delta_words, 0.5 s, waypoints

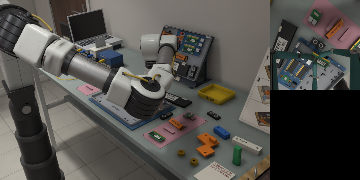R 41 655 1071, 4 100 3, -73 5 -68, 27, tips 0 -18 166, 19 9 167, -18 9 167. Base. Camera 680, -4 46 89, 100 8 0

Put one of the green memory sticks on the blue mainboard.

R left 22 down 7 away 74 tipnear 2 ccw 52 tipright 3 close 15t500502499i495498498m505499498 B500500500
